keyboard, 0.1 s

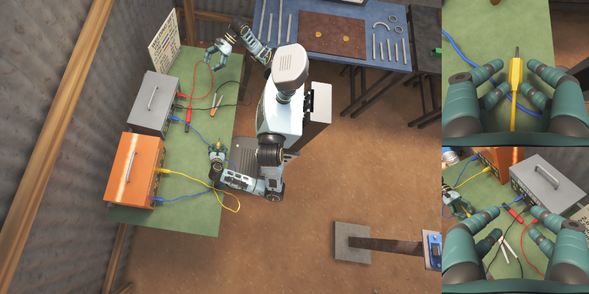R 1 1047 764, -59 60 -53, -67 0 74, 40, tips 19 -28 131, 19 28 131, -19 28 131, -19 -28 131. L 51 1374 436, 7 62 78, 100 0 -9, 30, tips 19 23 131, 19 -23 131, -19 -14 129, -19 13 129. Base. Camera 2204, 5 95 31, 100 -5 0

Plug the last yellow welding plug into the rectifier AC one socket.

L> a6 r8 s8 k1 e3
